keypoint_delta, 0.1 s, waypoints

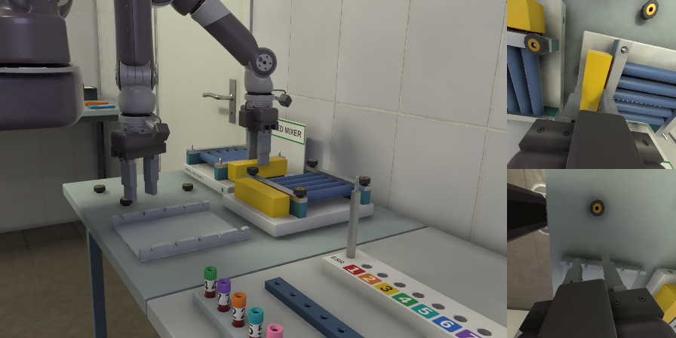R -214 282 880, 1 100 0, 63 -1 78, 39. L 18 257 1085, 1 100 0, -52 1 85, 36. Base. Camera 339, 1 25 97, 100 -3 0

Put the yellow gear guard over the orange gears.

R500500500501499498501499498 L500500499494500510505501493 B501500500
